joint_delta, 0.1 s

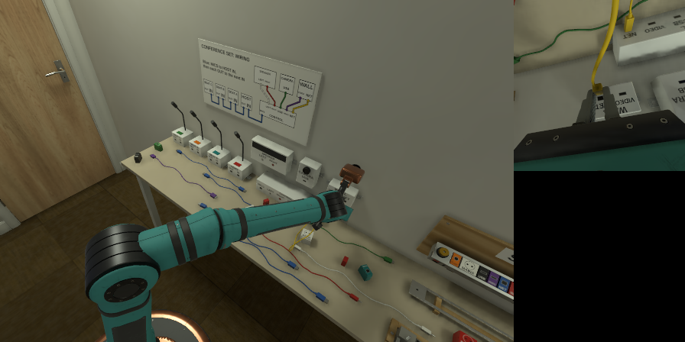R joints 15 6 99 33 36 -46, 851 -138 174, 71 14 -68, -19 98 0, 15. Base. Camera 180 -367 880, 53 54 -65, 74 -67 5

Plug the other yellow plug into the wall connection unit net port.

R499507491497501504485 B500500500
